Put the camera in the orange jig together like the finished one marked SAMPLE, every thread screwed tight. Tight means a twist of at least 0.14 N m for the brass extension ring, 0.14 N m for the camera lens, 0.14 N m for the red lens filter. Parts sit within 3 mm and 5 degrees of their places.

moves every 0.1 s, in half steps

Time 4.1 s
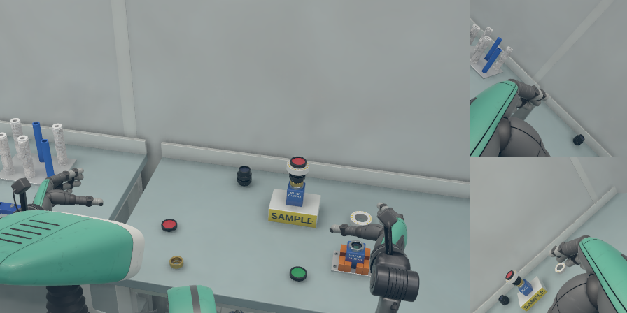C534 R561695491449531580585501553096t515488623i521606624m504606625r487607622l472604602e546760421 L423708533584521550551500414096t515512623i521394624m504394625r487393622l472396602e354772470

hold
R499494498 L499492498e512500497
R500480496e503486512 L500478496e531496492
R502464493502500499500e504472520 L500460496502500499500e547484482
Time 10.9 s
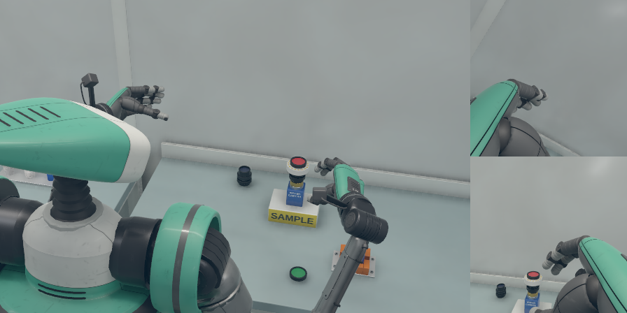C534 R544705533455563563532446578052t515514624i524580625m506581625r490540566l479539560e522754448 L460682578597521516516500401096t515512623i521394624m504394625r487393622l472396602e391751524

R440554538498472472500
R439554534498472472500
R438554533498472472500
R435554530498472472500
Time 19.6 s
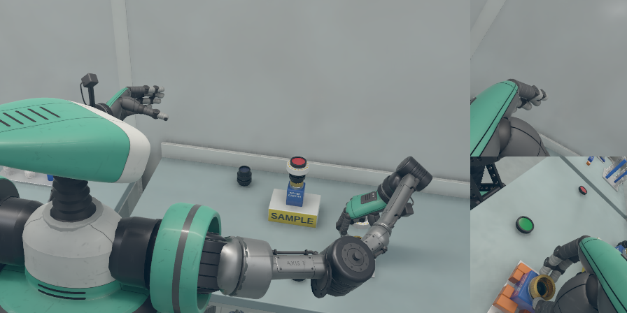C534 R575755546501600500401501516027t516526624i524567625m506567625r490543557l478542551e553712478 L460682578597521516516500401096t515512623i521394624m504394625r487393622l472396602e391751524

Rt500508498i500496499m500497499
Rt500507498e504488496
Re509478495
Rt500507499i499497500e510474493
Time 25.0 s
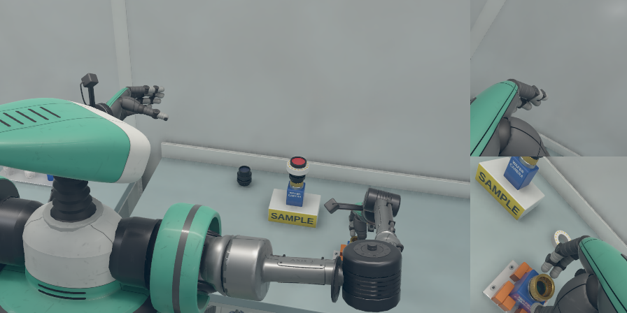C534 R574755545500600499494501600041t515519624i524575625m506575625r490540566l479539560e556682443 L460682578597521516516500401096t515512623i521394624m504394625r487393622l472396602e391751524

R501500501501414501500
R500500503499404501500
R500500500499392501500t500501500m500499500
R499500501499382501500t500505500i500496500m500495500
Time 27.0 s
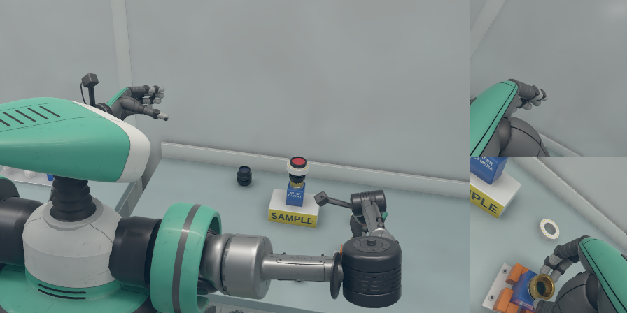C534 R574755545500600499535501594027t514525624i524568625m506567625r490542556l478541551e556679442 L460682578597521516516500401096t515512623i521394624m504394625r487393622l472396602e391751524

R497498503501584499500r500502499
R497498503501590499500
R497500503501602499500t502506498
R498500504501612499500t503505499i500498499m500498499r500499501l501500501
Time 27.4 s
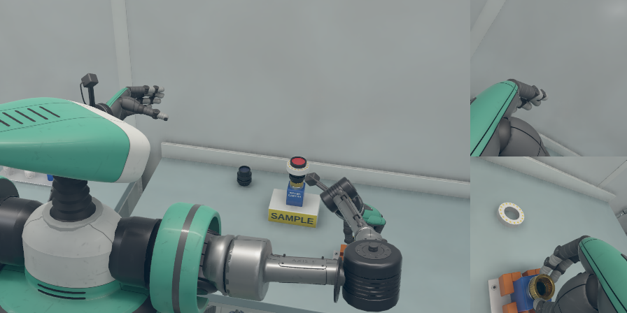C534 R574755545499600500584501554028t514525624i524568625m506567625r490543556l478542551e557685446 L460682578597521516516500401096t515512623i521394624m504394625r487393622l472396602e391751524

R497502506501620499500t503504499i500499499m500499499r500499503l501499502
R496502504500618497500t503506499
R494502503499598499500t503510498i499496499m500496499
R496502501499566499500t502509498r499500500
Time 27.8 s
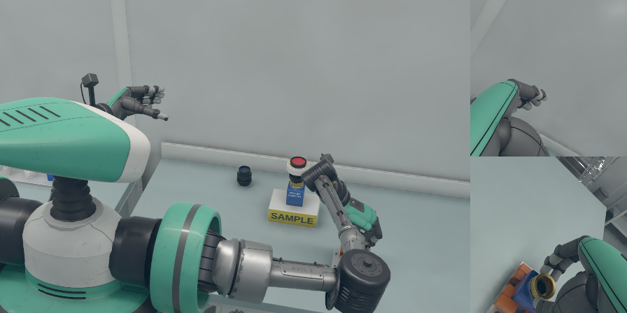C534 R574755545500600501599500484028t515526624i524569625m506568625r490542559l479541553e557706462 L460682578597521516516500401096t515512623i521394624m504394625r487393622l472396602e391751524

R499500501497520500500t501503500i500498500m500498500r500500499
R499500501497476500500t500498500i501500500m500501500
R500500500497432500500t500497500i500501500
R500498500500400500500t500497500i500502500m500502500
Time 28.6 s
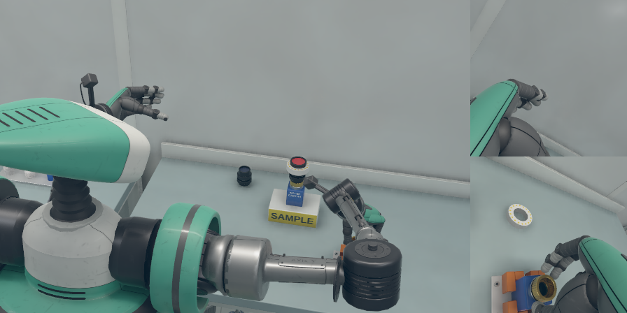C534 R573756545500600498571501570038t515520624i524574625m506573625r490542558l479541553e557684445 L459682578597521516516500401096t515512623i521394624m504394625r487393622l472396602e391751524

R503498500501410501500i500501500m500501500r500497503l500500503
R504498499501420501500r500497504l500499503
R506496500501426501500m501501500r500498503l500500503
R504496499500428500500r500500502l500500502
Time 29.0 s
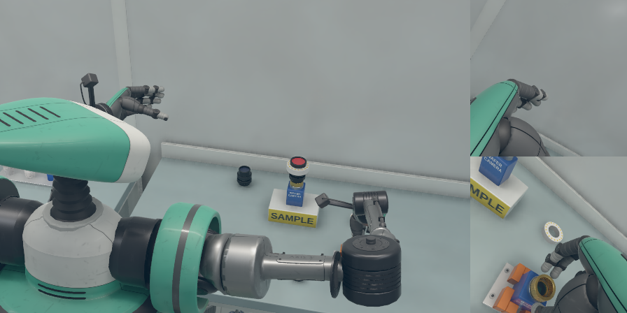C534 R574755545500600499516501599041t515519624i524575625m506575625r491539562l478540557e556679442 L460682578597521516516500401096t515512623i521394624m504394625r487393622l472396602e391751524

R504498502500426500500r500500502l500500502
R503498500499422501500
R501500501500416503500r500500502
R499500501500402503500r499501502l501499501
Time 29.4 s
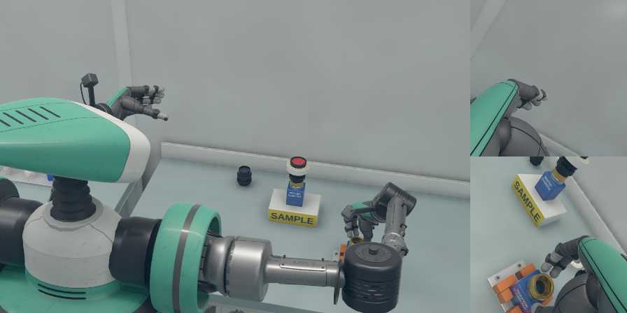C534 R575755545501600499469501595041t515519624i524575625m507575625r491539564l478540558e558687446 L460682578597521516516500401096t515512623i521394624m504394625r487393622l472396602e391751524

R499500501499390501500t500502500i500498500m500498500
R500502500499382501500t500504500i500496500m500495500r500501501
R500502500499382501500t500504500i500495500
R499502501499404501500t500504500i500496500m500495500
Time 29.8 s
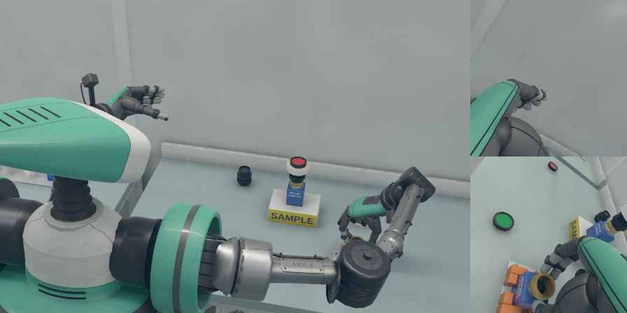C534 R575755546500600502407499537033t515522624i524571625m507570625r490540566l479539559e557704465 L460682578597521516516500401096t515512623i521394624m504394625r487393622l472396602e391751524

R497500500497432500500t500503500i500496500
R499498499496464498500t500501500i500499500m500499500
Rt501510498i499495499m499496498r500501498l500500499
Rt502520495i498491498m499491497r500500497l500500497
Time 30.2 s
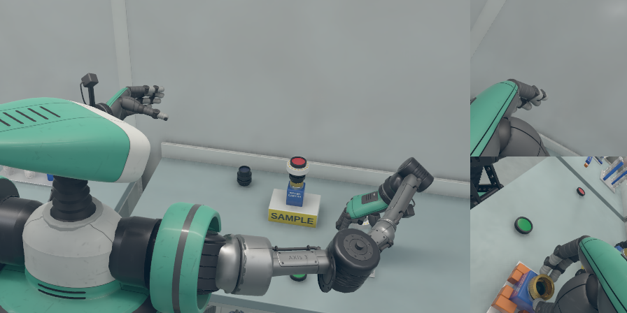C534 R574755546500600501401500516029t515525624i524569625m506568625r490540566l479539559e555707476 L460682578597521516516500401096t515512623i521394624m504394625r487393622l472396602e391751524

Rt502522493i498489497m499490496r500500497
Rt502520494i499488497m500490497r500500497l501501497
Rt502518495r500500497
Rt501515496i499490498m500492498r500500497l501501498
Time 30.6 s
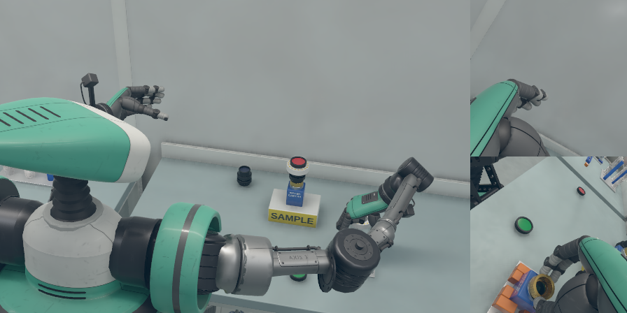C534 R575755546500600500401500516026t515526624i524568625m506567625r490540561l479540555e555707476 L460682578597521516516500401096t515512623i521394624m504394625r487393622l472396602e391751524

Rt501513497i499492498m500494498r500500497l500500498
Rt501510498i499494499m500495499l500500498
Rt501508498i499495499m500496499r499501497l500500498
Rt500506499i499496499m500497499l500501498
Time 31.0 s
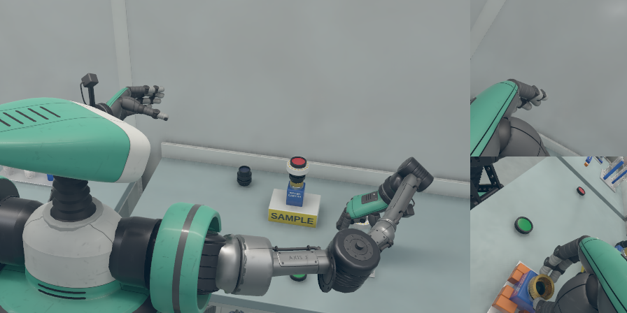C534 R575755546500600500401500516027t515526624i524568625m506567625r490541558l479540552e555707476 L460682578597521516516500401096t515512623i521394624m504394625r487393622l472396602e391751524

Rt500504499i500497499m500498499
Rr500502500l500501500
R500500500500508500500t500504499r500501501l500500501
R500500500500526500500t500506499i499496500
R501500499501552499500t501510498i499495499m500496499
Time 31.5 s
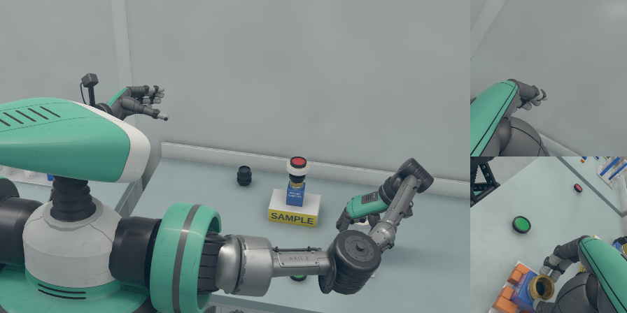C534 R574755546500600500403500523028t514525624i524568625m506567625r490542558l478541552e556707474 L460682578597521516516500401096t515512623i521394624m504394625r487393622l472396602e391751524

R504500499501586499500t501511498i499494499r500501499l500500499
R504498499501610499500t501509498i499495499
R501498499501620499500t501507499r500501498l500501499
R500498500504614499500t501506499i499496499m500497499
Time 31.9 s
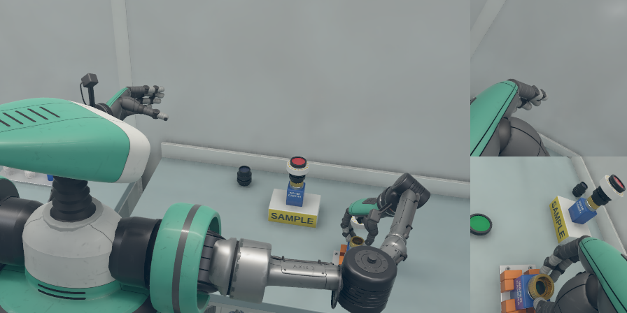C534 R575755545501600499439501579027t514526624i524568626m506567625r490543557l478541551e558696453 L460682578597521516516500401096t515512623i521394624m504394625r487393622l472396602e391751524

R499498501504600499500t501505499
R500498500501590499500t501504499i500497499m500498499r500500501l501499501e488428457
R499498501501582499500r500499502
R499498501504574499500m500499500r500499502l501499502
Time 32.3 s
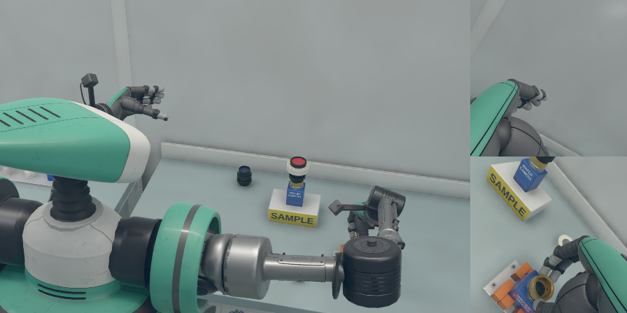C534 R574755545500600499492501600028t514524624i524568625m507567625r490543557l478541552e556681444 L460682578597521516516500401096t515512623i521394624m504394625r487393622l472396602e391751524

R496498501503570500500t501508499m500498500
R496498501503570500500t502510498i499496499m500497499r500500499l500501500e497488497
R496500501501578501500m500496499r500501498l500501499e504524499
R499500501501588499500l500501498
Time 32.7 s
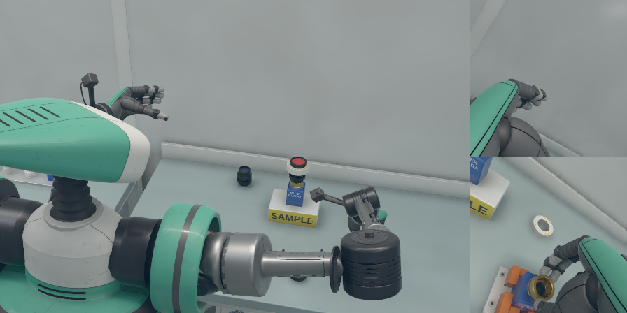C534 R574755545500600499546501589027t513525624i524568625m507567625r490542557l478541552e556678443 L460682578597521516516500401096t515512623i521394624m504394625r487393622l472396602e391751524

R500500503501598499500t503507498l500500499
R498502504501610499500t503507499
R498502504501618499500
R497502503500622500500t504510498e499630591
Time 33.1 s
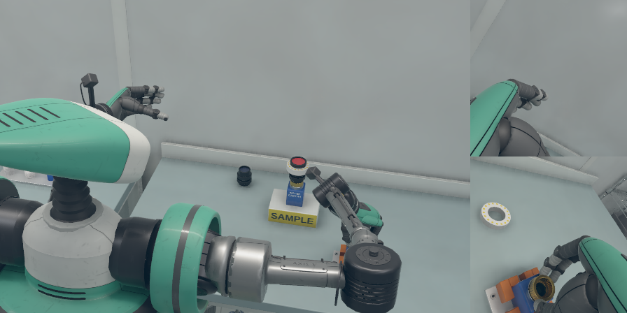C534 R574755545500600501593500536028t513524624i524567625m507566625r490543556l478542551e558694451 L460682578597521516516500401096t515512623i521394624m504394625r487393622l472396602e391751524

R496504501500610500500
R494504503497584500500t504509498
R496504501497544500500t502505500i500498500m500498500
R496502501497500500500t501500500i500499500m500499500
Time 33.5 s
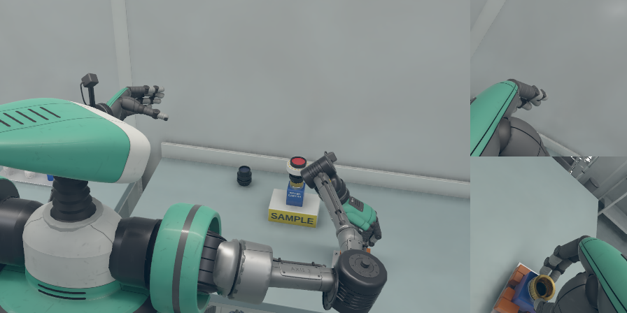C534 R574755546501600501598500479028t513525624i524568625m507567625r490543556l478542551e556709465 L460682578597521516516500401096t515512623i521394624m504394625r487393622l472396602e391751524

R499502501499454501500t500499500i500501500m500500499
R500502500497414503500t500498500m500501500
R501500499496390501500t500497500i500502500m500502500
R499496499497380500500t500497500i500503500m500502500
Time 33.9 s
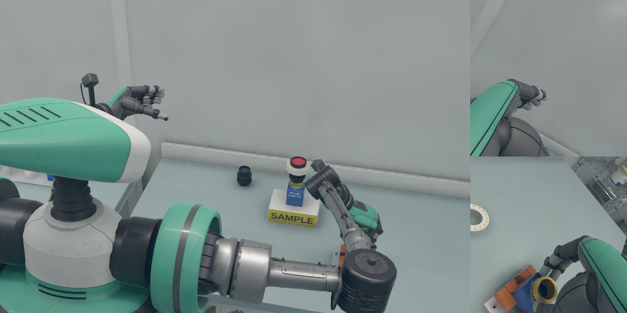C534 R574756546500600499596500528032t514522624i524569625m507569625r490543556l478542551e558697453 L460682578597521516516500401096t515512623i521394624m504394625r487393622l472396602e391751524

R499496499499384501500t501495500i500505500m500506500r500498502l500499502
R500496497500396503500i500504500r500498504l500499503
R503498497500406503500t501498500i500503500
R503498497500416503500r500499506l501498503
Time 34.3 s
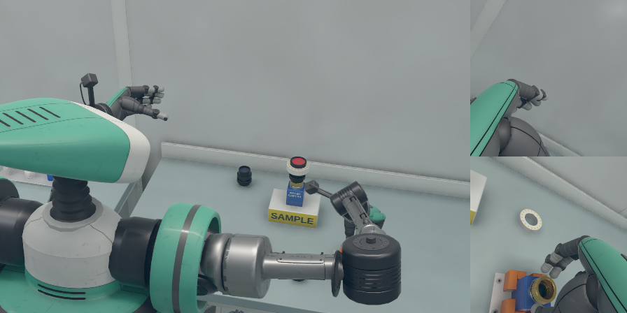C534 R573755545500600499559501581041t514518624i524574625m507574625r490541559l478541554e556679444 L459682578597521516516500401096t515512623i521394624m504394625r487393622l472396602e391751524

R504498499501424501500i500501500l501498503
R506498500500428500500r500500504l501499503
R506498500500428500500r500500502
R503500500499424501500l500500502
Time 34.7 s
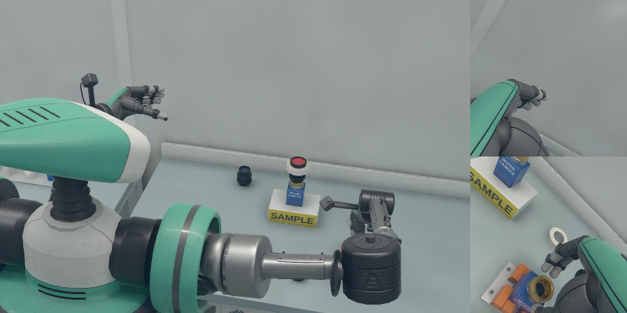C534 R574755545501600499510501599042t515518624i524575625m507575625r490540565l479539557e556680443 L460682578597521516516500401096t515512623i521394624m504394625r487393622l472396602e391751524

R500500500500418503500
R500500500500410503500
R501500501499396501500l500500501
R501500501499386501500t500505500i500495500m500495500
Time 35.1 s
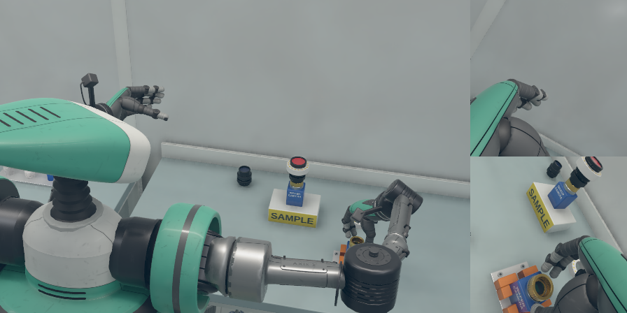C534 R575755545501600500445500584042t515518624i524575625m507575625r490540566l478539559e558693451 L460682578597521516516500401096t515512623i521394624m504394625r487393622l472396602e391751524

R500504500497380503500
R497502500497392503500t500505500i500495500m500495500
R494502500497416500500t500504500i500499500m500497500
R499498499496456498500t500499500m500499500
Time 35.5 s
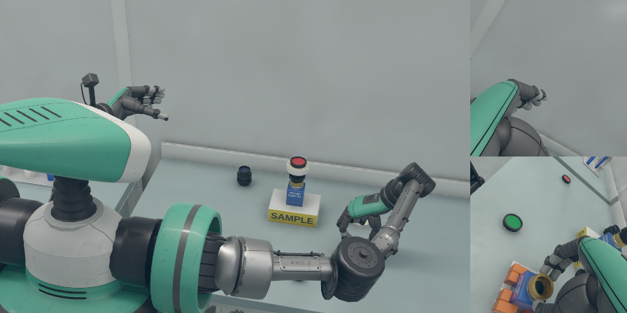C534 R575755546499600502403499526031t515523624i524570625m507569625r490540566l478539560e556707473 L460682579597521516516500401096t515512623i521394624m504394625r487393622l472396602e391751524

R500500497496502498500t501507499i499496499m500496499l501501499
R502500496499546499500t502518496i499490498m499491497r500500497l501501498
R503500494500586497500t502525493i499487497m499488496l501500497
R503498497500610497500t503521494i499489497m500492497r500500497l500500497
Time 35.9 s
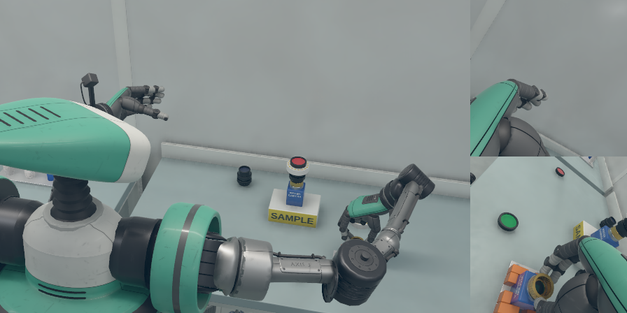C534 R575755546500600501408500539026t514526624i524568625m506566625r490540564l479539558e557706465 L460682579597521516516500401096t515512623i521394624m504394625r487393622l472396602e391751524

R500496497501620499500t503516496i498490498r500500497
R499496499501616499500t503512497i498492498m500495498r500500497l500500498
R497498500501604499500t503508498i499493499m500496499r500500497l501501498e490394436
R497498500503596497500t502505499i499495499m500498500r500500497l501501498
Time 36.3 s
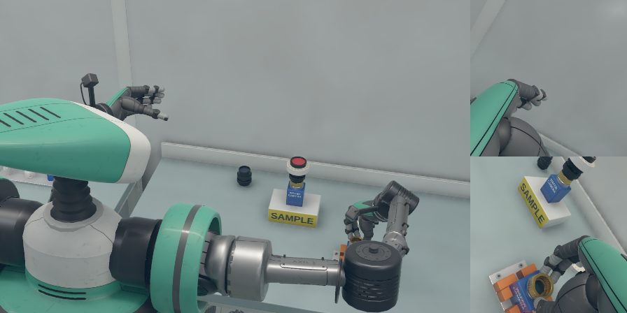C534 R575755545501600499471501596026t514526624i524568625m506565625r491540560l479540555e558686447 L460682578597521516516500401096t515512623i521394624m504394625r487393622l472396602e391751524

R497496500504582499500t502504499i499496499m500499500r500501498l500501498e485416484
R497496503504566499500t502503499i499497499m500501500e484412509
R496496504503556500500t502503500i500498500r499502501l500500501e482410533
R494496505501552499500r499501502e475406550
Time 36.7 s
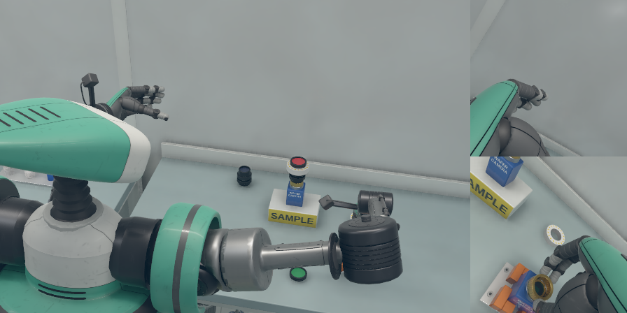C534 R575755545500600499516500599028t514524624i524568625m506566625r491541558l479541553e554669447 L460682578597521516516500401096t515512623i521394624m504394625r487393622l472396602e391751524

R491498505501552499500t502508499i500496500m500498500e475420553
R491500505503556500500t502507498r500501500
R496500504503562500500t503505499i499498499m500499500r500500499
R497500503503564500500t505504499r500499500
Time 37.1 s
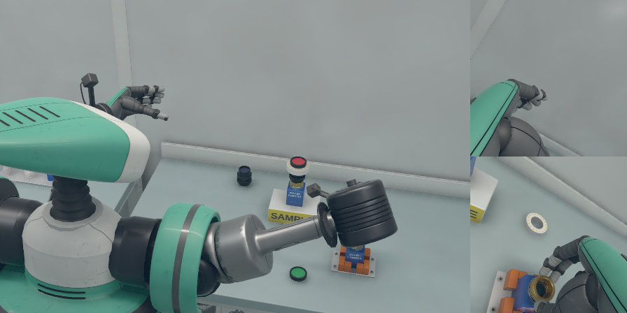C534 R574755545500600499556501583028t513524624i524567625m506566625r490542559l479541554e552660454 L460682578597521516516500401096t515512623i521394624m504394625r487393622l472396602e391751524

R498500504503574500500t503503500i499500500r500499501l500500501e516538512
R497500506503592500500t503505499m500498499r500500502e517540536
R497500506503608500500t503509499i500497500m500497499r500500501e510528567
R497500503500618500500t502508499r500501499l500500499
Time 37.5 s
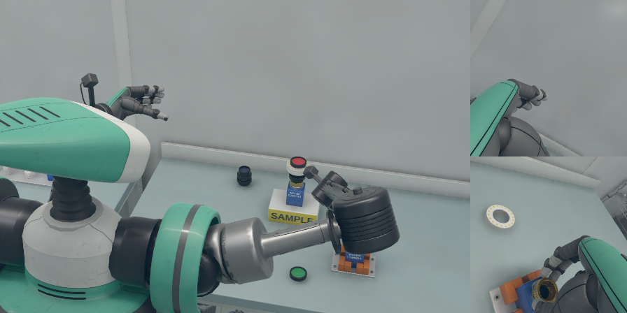C534 R574755546500600501593500537028t516525624i523566625m506568626r490541561l478540555e555667460 L460682578597521516516500401096t515512623i521394624m504394625r487393622l472396602e391751524

R494502503500610500500t501505499i500499499r500501498
R493502504500586500500t500503500
R493502501499548501500t499500500m500496499
R496500496499504501500t499497501i500500501m500497500r500500501l500500501
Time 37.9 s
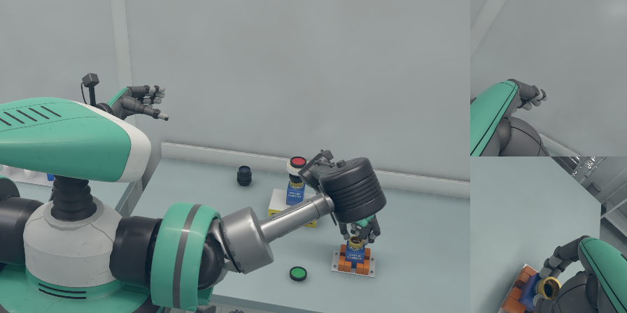C534 R574755547501600500598499480026t516528624i523565625m507572626r490542559l478540554e552665477 L460682579597521516516500401096t515512623i521394624m504394625r487393622l472396602e391751524

R498500491499462501500i500501501m500497500
R502498490497426503500t500496500i500502500m499498499
R505498490497404503500t500496500i500502500m499499499
R503500492499398501500t500496500i500503500m500501499e516528390
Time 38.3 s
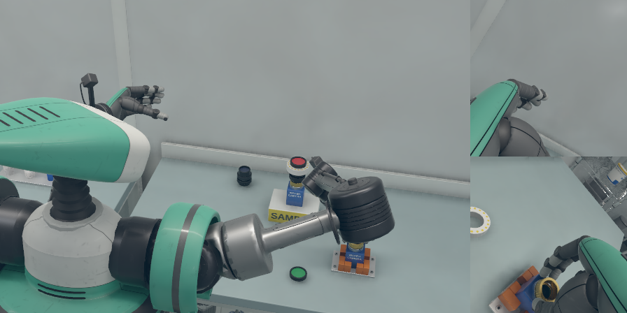C534 R574755546500600499599500513030t516524624i523567625m506572626r490542560l478540555e555669463 L459682578597521516516500401096t515512623i521394624m504394625r487393622l472396602e391751524

R500502494500402500500t500494500i500508500m500505499r500499501l500500501e498494421
R502498496499410499500t500496500m500504500r500498503l501499503
R500500497497420500500m500502500r500498503
R503498497499428501500i501501500r500499503l501499503e482456495
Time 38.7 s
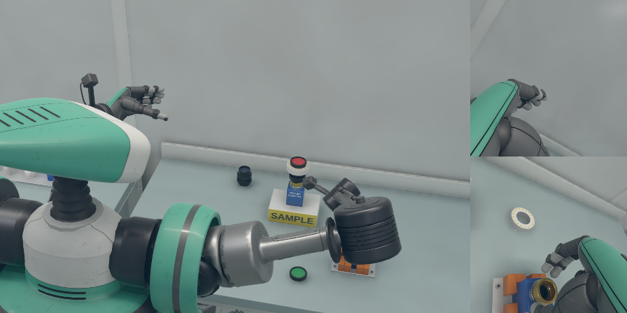C534 R573755545501600499565500576042t515519624i523575625m506576625r490540563l479540557e554666452 L459682578597521516516500401096t515512623i521394624m504394625r487393622l472396602e391751524

R503498497499432501500r500500502
R506498500500440500500r500500502
R506496500500448500500l500500501
R506498497501450501500
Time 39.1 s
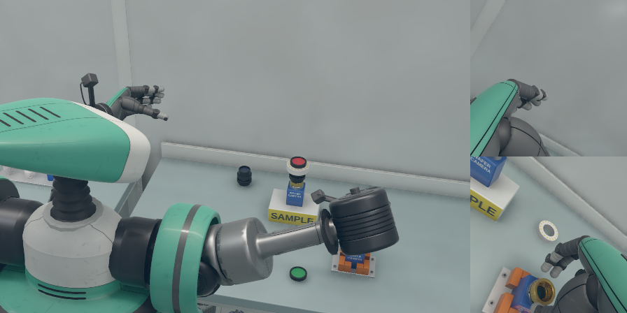C534 R574755545501600499528500596042t515519624i524575625m506576625r490540565l479539559e553663451 L460682579597521516516500401096t515512623i521394624m504394625r487393622l472396602e391751524

R503500497499448501500
R500502497499440501500
R501502499497426500500
R500500500500414500500
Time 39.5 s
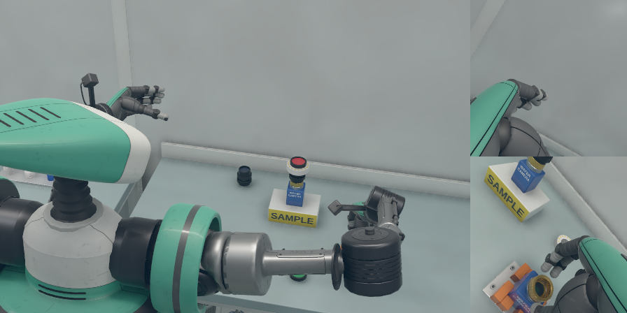C534 R575755545500600500487500599042t515519624i524575625m506576625r490540566l479539560e557679446 L460682578597521516516500401096t515512623i521394624m504394625r487393622l472396602e391751524

R499502501499402501500
R501502499499390501500t500502500i500499500m500498500
R503504497497382500500t500505500i500495500m500495500
R503504497497382500500m500495500
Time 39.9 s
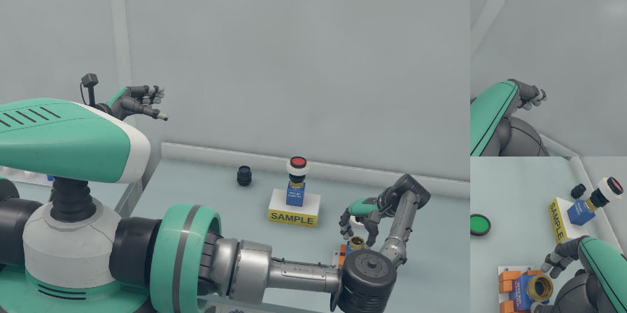C534 R575755546500600501424499564038t515521625i524573625m506573625r490540566l479539560e558704458 L460682578597521516516500401096t515512623i521394624m504394625r487393622l472396602e391751524

R497502500496402501500t500505500i500495500m500495500
R497500500496430501500i499499500m500499500
R499498499496460498500t500513497i499494499m500494498r500501498l500500498
Rt501522493i499490497m500490496r500500497
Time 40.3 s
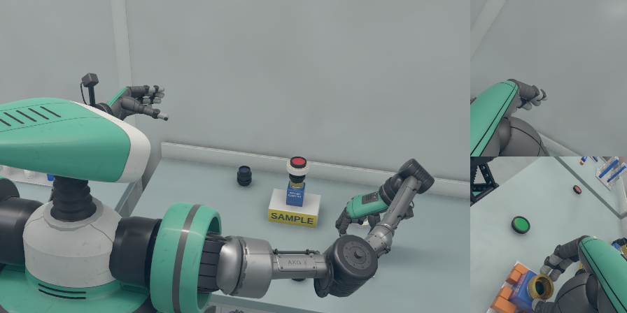C534 R574755546499600501401499517029t516525624i523569625m506568625r490540565l479539559e554711477 L460682579597521516516500401096t515512623i521394624m504394625r487393622l472396602e391751524

Rt501521493i499489497r500500497l501500497
Rt501518495r500500497
Rt501510498i499492499m500495499r500500497l501501497
Rt501509498i499493499m500496499r500500497
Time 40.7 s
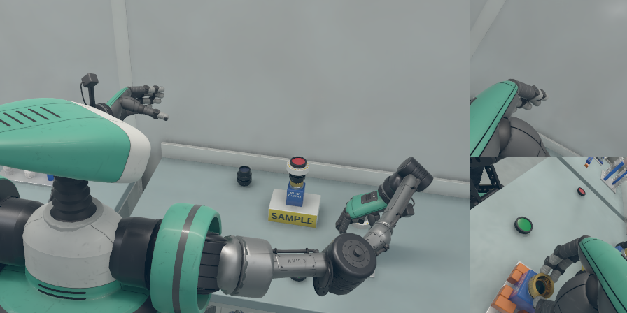C534 R574755546500600500401500515026t515527624i524569625m506567624r490540561l479539556e554710478 L460682578597521516516500401096t515512623i521394624m504394625r487393622l472396602e391751524

Rt501508498i499495499m500497500r500500497l500500498
R502502496t500507499i499496499m500498500r500501497l500500498
Rt500506499i500497499m500499500l500500498
Rt500505499l500501499
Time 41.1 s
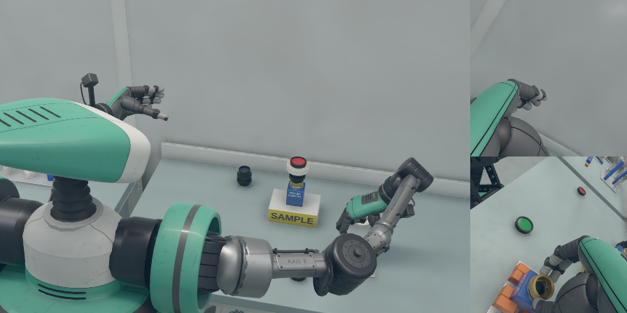C534 R575755546500600500401500516028t515525624i524569625m506567625r490541557l479540553e554711478 L460682578597521516516500401096t515512623i521394624m504394625r487393622l472396602e391751524

R501500499t501505499r499502500
Rm500499500
Rt501507499
Ri499496499m500498499
hold
Re496508501
R499500499500502500500t501506499
R499500499500516500500e499514484
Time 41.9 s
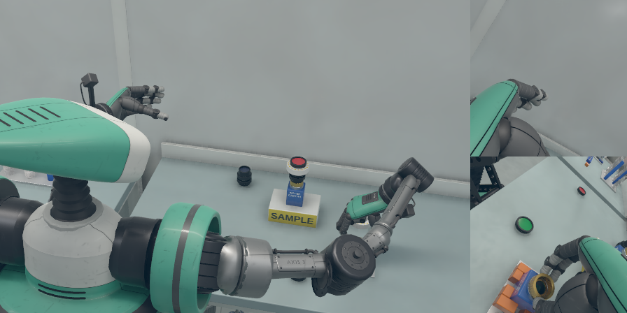C534 R575755546500600500401500516028t515526625i523569625m506567625r490542558l478541553e553711478 L460682578597521516516500401096t515512623i521394624m504394625r487393622l472396602e391751524

R501500499500536500500
R501500499501562499500e510512428
R501500499501582499500
R500498497501586499500
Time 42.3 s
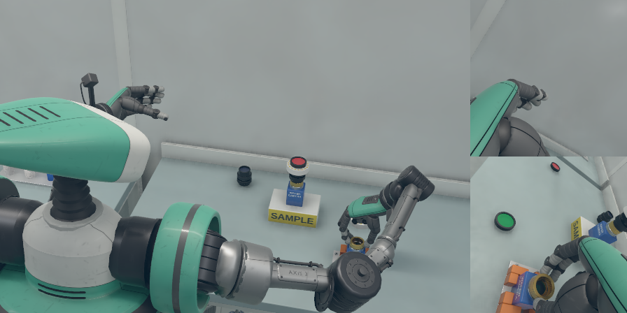C534 R575755546500600500414500552028t514526625i523569625m507568625r490542558l478541553e555713466 L460682578597521516516500401096t515512623i521394624m504394625r487393622l472396602e391751524

R500498500501572499500
R499498501501558499500t503506499i500496500
R497500503501550499500e505458446
R496500504503548500500
